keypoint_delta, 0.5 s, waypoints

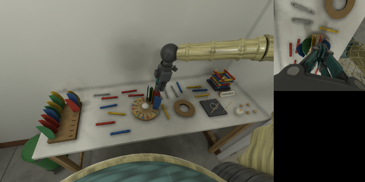R 134 532 523, -8 100 -2, 16 -1 -99, 2. Base. Camera 729, 0 73 69, 100 0 0

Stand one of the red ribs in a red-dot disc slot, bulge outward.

R501506500501500496500500505
